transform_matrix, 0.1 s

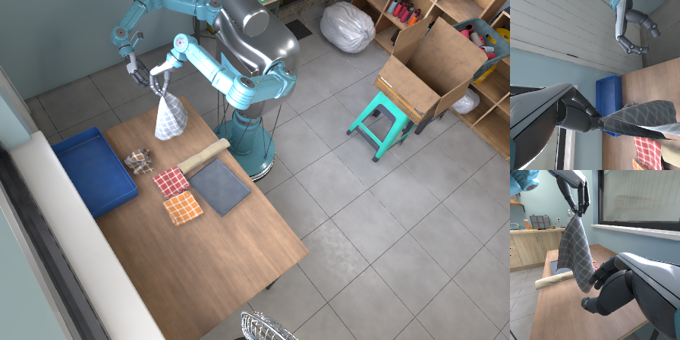R 478 -187 218, -43 56 -71, 69 71 15, 28, tips 15 25 124, 22 69 126, 4 68 126. L 518 19 366, 24 41 -88, -77 64 8, 0, tips 13 -42 125, 17 -52 126, 4 -49 124. Base. Camera 932 908 1505, -39 -31 -87, -78 61 13
right matrix: -0.587 0.686 -0.430 0.478 0.420 0.712 0.563 -0.187 0.692 0.150 -0.706 0.218; gripper: 0.028; thumb: 0.015 0.025 0.124; index: 0.022 0.069 0.126; middle: 0.004 0.068 0.126
left matrix: -0.595 -0.766 0.244 0.518 -0.655 0.638 0.405 0.019 -0.466 0.081 -0.881 0.366; gripper: 0.000; thumb: 0.013 -0.042 0.125; index: 0.017 -0.052 0.126; middle: 0.004 -0.049 0.124
base: 0.000 0.000 0.000

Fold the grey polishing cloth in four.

right matrix: -0.496 0.776 -0.391 0.478 0.437 0.612 0.659 -0.188 0.750 0.156 -0.642 0.208; thumb: 0.015 0.026 0.124
left matrix: -0.610 -0.749 0.258 0.517 -0.627 0.656 0.421 0.016 -0.485 0.096 -0.869 0.367; thumb: 0.017 -0.065 0.116; index: 0.019 -0.037 0.120; middle: 0.005 -0.044 0.122
